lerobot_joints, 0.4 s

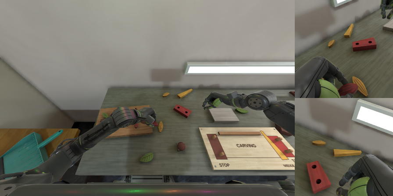R joints 2 78 -9 113 81 -47 27, 438 -337 866, -2 38 -93, 100 4 -1, 0, tips 15 38 124, 16 56 126, 6 43 74, -10 40 66, -21 39 60. L joints 28 24 -51 128 28 -79 54, 355 -36 831, -13 -38 -91, -93 38 -2, 9, tips 16 -29 124, 17 -61 125, 6 -45 63, -10 -43 56, -22 -42 51. Torso joints 362. Base. Head 0 49. Camera 99 -2 1328, 66 0 -75, 0 -100 0
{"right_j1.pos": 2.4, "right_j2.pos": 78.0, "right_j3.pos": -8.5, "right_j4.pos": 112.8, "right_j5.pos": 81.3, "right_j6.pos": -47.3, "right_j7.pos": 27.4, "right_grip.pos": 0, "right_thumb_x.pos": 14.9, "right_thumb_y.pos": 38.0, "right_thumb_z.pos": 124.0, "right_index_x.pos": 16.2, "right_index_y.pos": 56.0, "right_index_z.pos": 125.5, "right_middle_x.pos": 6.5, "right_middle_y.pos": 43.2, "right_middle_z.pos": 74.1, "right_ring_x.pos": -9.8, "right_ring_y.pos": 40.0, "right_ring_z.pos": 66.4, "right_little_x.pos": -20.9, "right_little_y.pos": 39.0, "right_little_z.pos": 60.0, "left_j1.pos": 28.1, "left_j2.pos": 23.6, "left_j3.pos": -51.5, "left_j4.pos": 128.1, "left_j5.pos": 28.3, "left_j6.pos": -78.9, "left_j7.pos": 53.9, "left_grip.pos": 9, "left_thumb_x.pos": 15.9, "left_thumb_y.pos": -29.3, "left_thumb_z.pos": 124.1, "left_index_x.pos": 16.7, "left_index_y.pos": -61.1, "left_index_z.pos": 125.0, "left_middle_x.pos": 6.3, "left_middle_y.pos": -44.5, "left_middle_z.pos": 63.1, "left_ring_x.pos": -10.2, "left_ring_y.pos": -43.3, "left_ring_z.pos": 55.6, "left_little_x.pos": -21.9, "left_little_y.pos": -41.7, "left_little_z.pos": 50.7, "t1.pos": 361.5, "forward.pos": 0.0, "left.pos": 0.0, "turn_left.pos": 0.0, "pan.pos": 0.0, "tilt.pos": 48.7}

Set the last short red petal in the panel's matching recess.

{"right_j1.pos": 2.4, "right_j2.pos": 78.0, "right_j3.pos": -8.5, "right_j4.pos": 112.8, "right_j5.pos": 81.2, "right_j6.pos": -47.3, "right_j7.pos": 27.4, "right_grip.pos": 0, "right_thumb_x.pos": 14.7, "right_thumb_y.pos": 37.5, "right_thumb_z.pos": 124.6, "right_index_x.pos": 15.5, "right_index_y.pos": 55.6, "right_index_z.pos": 126.1, "right_middle_x.pos": 6.5, "right_middle_y.pos": 43.2, "right_middle_z.pos": 75.0, "right_ring_x.pos": -9.9, "right_ring_y.pos": 39.9, "right_ring_z.pos": 66.7, "right_little_x.pos": -20.6, "right_little_y.pos": 39.0, "right_little_z.pos": 60.1, "left_j1.pos": 24.7, "left_j2.pos": 21.5, "left_j3.pos": -49.7, "left_j4.pos": 129.8, "left_j5.pos": 15.1, "left_j6.pos": -86.0, "left_j7.pos": 65.6, "left_grip.pos": 0, "left_thumb_x.pos": 18.1, "left_thumb_y.pos": -46.3, "left_thumb_z.pos": 119.0, "left_index_x.pos": 18.0, "left_index_y.pos": -46.2, "left_index_z.pos": 119.4, "left_middle_x.pos": 6.3, "left_middle_y.pos": -44.6, "left_middle_z.pos": 63.1, "left_ring_x.pos": -10.5, "left_ring_y.pos": -42.8, "left_ring_z.pos": 55.7, "left_little_x.pos": -21.4, "left_little_y.pos": -41.6, "left_little_z.pos": 50.7, "t1.pos": 361.5, "forward.pos": 0.0, "left.pos": -0.1, "turn_left.pos": 0.0, "pan.pos": 0.0, "tilt.pos": 48.7}
